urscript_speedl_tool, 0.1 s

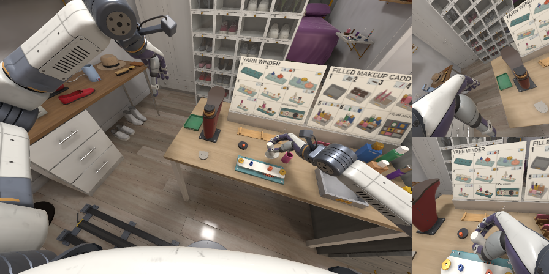R 285 470 367, -58 76 29, 44 -1 90, 22, tips 15 28 124, 24 65 126, 6 65 125, -10 42 56, -22 42 51. L -154 226 449, 0 100 0, -7 0 -100, 96, tips 15 12 123, 21 -106 124, 4 -106 125, -13 -107 122, -28 -104 102. Base. Camera 612, 0 74 67, 100 0 0

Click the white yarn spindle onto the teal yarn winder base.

speedl(in_tool([0.041, -0.126, 0.103, 0.07, 1.06, -0.01]), a=5) # right
rq_move(235) # right
set_thumb([0.000, 0.000, 0.000]) # right
set_index([0.000, 0.000, 0.000]) # right
set_middle([0.000, 0.000, 0.000]) # right
set_ring([0.000, 0.000, 0.000]) # right
set_little([0.000, 0.000, 0.000]) # right
speedl(in_tool([0.000, 0.000, 0.000, 0.00, 0.00, 0.00]), a=5) # left
rq_move(0) # left
set_thumb([0.000, 0.000, 0.000]) # left
set_index([0.000, 0.000, 0.000]) # left
set_middle([0.000, 0.000, 0.000]) # left
set_ring([0.000, 0.000, 0.000]) # left
set_little([0.000, 0.000, 0.000]) # left
set_base([0.000, 0.000, 0.00])
